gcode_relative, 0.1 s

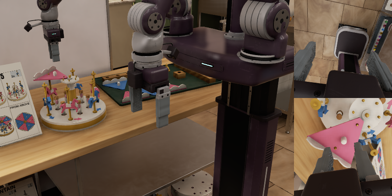R 382 -588 1061, 0 -1 -100, 15 99 0, 40. L 440 168 1107, 0 0 -100, 0 -100 0, 94. Base. Camera 864 768 1466, -53 -75 -40, -81 58 -2

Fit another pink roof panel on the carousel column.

T1 G91 G1 X-25.1 Y1.7 Z2.7 A-0.1 B-0.1 C1.8 S39.8
